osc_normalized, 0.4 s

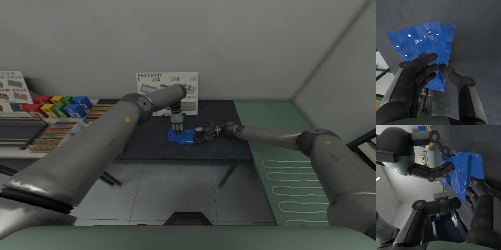R 585 -12 833, 1 98 -21, 0 -21 -98, 19, tips 0 27 111, 23 64 147, 0 64 147, -23 64 147. L 639 50 791, -21 -11 -97, 97 -13 -20, 0, tips 0 10 145, 23 -11 147, 0 -8 146, -23 -10 147. Base. Head 0 49. Camera 134 -1 1430, 66 0 -76, 0 -100 0

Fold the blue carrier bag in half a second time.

[0.000, 0.000, 0.000, 0.000, 0.000, 0.000, 0.67, 0.000, 0.000, 0.000, 0.000, 0.000, 0.000, 0.000, 0.000, 0.000, 0.000, 0.000, 0.000, -0.002, -0.002, -0.011, 0.001, 0.005, -0.002, 1.00, 0.000, 0.000, 0.000, 0.000, 0.000, 0.000, 0.000, 0.000, 0.000, 0.000, 0.000, 0.000, 0.000, 0.000, 0.000, 0.000, 0.000]
